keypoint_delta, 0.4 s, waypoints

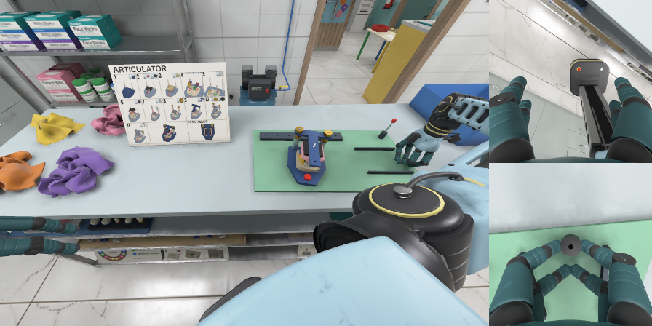R 594 486 424, 0 100 0, -9 0 -100, 21, tips 19 -18 130, 19 19 131, -19 7 127, -19 -6 127. L -345 298 53, 0 100 0, 84 0 55, 112, tips 19 66 131, 19 -66 131, -19 -66 131, -19 66 131. Base. Head -33 50. Camera 512, 0 76 65, 100 0 0

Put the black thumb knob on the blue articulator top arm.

R494486500498500484504500513t500510497i500484495m500496498r500504498 L500500500500500500500500500
